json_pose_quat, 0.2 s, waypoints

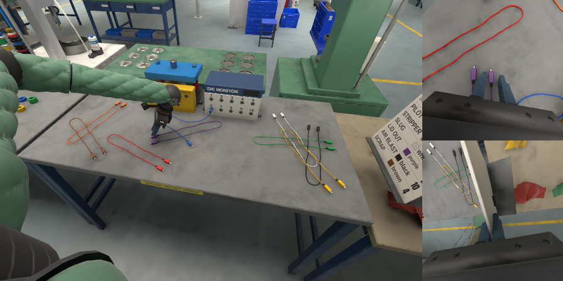R 775 -478 379, -3 20 -98, 13 -97 -20, 4. L 704 512 41, -25 43 -87, 87 50 0, 25. Base. Head 19 45. Camera 142 26 668, 67 24 -71, 33 -94 0
{"right": {"position": [0.775, -0.478, 0.379], "rotation": [0.102, -0.993, -0.066, 0.007], "gripper": 0.004}, "left": {"position": [0.704, 0.512, 0.041], "rotation": [0.224, -0.485, -0.835, -0.129], "gripper": 0.025}, "base": [0.000, 0.000, 0.000], "head": [0.340, 0.777]}

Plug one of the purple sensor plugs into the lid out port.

{"right": {"position": [0.775, -0.478, 0.382], "rotation": [0.106, -0.992, -0.066, 0.007], "gripper": 0.000}, "left": {"position": [0.704, 0.512, 0.029], "rotation": [0.224, -0.489, -0.833, -0.130], "gripper": 0.030}}
